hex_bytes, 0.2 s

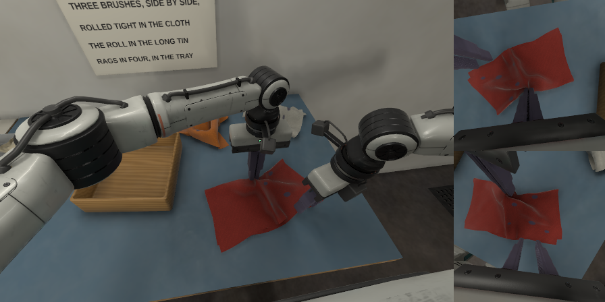R 196 466 221, -14 99 5, 89 10 44, 32. L 73 463 307, 1 100 -5, -99 0 -14, 2. Base. Head -10 50. Camera 517, 0 76 64, 100 0 0

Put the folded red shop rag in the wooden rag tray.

7F46B083577F8407EBB55800800800800800800FA0800800800800800
